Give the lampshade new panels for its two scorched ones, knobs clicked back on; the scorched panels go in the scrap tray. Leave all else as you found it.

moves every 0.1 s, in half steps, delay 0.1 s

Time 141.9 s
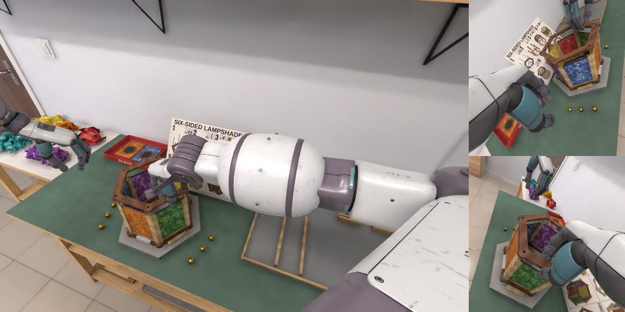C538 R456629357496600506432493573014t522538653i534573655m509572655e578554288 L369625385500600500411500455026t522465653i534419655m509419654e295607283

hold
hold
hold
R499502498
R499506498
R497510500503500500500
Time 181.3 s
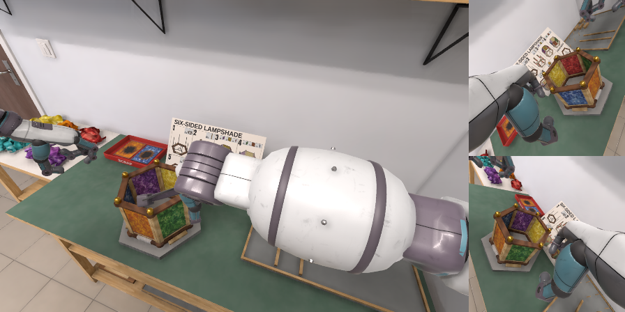C538 R478614339498600505471495595030t524523635i524593636m509554593e591550262 L386612369504600503421505440030t524477635i524407636m509446593e324631277

done
